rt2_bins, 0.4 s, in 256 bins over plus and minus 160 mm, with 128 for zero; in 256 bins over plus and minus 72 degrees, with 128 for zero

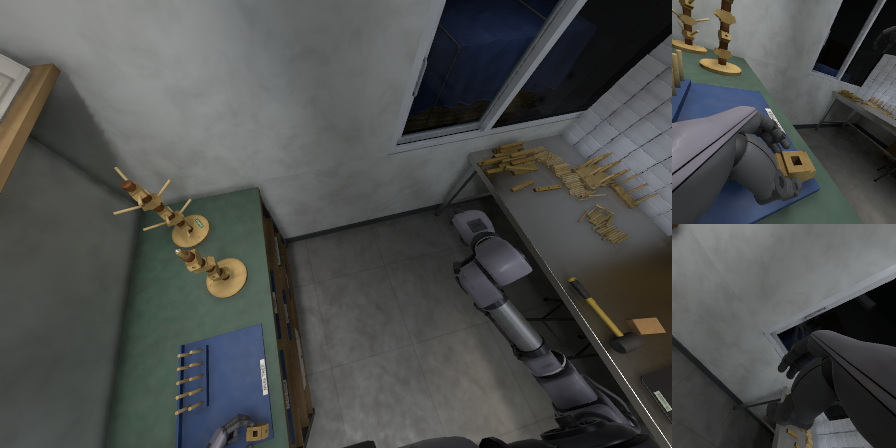R 418 -435 370, 19 -39 -90, 98 6 18, 43, tips 15 18 124, 23 76 125, 5 76 125, -11 40 66, -27 38 59. L -3 318 46, -9 -81 -58, -99 11 0, 42, tips 15 -18 124, 23 -75 125, 5 -75 125, -11 -40 66, -27 -38 59. Base. Camera 221 -13 985, 43 -9 -90, -21 -98 0

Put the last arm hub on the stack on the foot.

0 128 128 128 128 128 128 140 128 128 128 128 128 128 128 128 128 128 128 128 128 128 128 127 119 122 128 128 128 179 128 125 128 128 130 128 128 132 128 128 128 128 128 128 128 128 128 128
